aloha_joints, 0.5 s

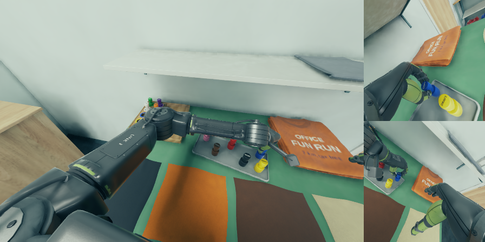R joints 30 126 -19 133 103 -48 34, 343 -360 223, 0 0 -100, 100 0 0, 96, tips 15 -12 123, 21 106 124, 4 106 125, -13 107 122, -28 104 102. L joints 81 -3 -89 82 39 -56 58, 503 -217 74, 19 -16 -97, -74 62 -25, 21, tips 15 -26 125, 23 -61 125, 6 -62 125, -9 -41 58, -21 -40 52. Torso joints 334. Base. Head 18 42. Camera 101 23 510, 71 23 -67, 31 -95 0
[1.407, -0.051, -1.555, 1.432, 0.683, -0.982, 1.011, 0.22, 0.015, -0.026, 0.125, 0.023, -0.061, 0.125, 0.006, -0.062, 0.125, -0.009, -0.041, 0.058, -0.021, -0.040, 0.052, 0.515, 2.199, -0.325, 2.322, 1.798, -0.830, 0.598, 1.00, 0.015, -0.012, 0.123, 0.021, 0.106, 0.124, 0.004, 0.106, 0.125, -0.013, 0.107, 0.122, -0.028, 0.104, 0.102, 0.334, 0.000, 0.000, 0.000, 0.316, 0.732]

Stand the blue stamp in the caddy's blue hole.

[1.465, -0.043, -1.529, 1.346, 0.754, -0.969, 0.967, 0.06, 0.016, -0.039, 0.121, 0.023, -0.057, 0.124, 0.006, -0.056, 0.122, -0.010, -0.044, 0.055, -0.021, -0.041, 0.051, 0.515, 2.200, -0.321, 2.321, 1.802, -0.833, 0.596, 1.00, 0.015, -0.012, 0.123, 0.021, 0.106, 0.124, 0.004, 0.106, 0.125, -0.013, 0.107, 0.122, -0.028, 0.104, 0.102, 0.333, 0.000, 0.000, 0.000, 0.315, 0.732]
